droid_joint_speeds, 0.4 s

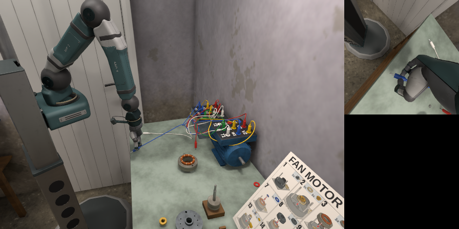R joints 51 39 134 1 -108, 244 -289 48, -28 -56 -78, 48 62 -62, 0, tips 18 36 105, 19 57 107, 6 45 63. Torso joints 754. Base. Camera -112 -967 657, 56 67 -49, 75 -66 -3

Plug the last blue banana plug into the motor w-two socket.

[0.00, 0.00, 0.00, 0.00, 0.00, 1.00, 0.000, 0.000, 0.000, 0.000, 0.000, 0.000, 0.000, 0.000, 0.000, 0.000, 0.000, 0.000, 0.000]
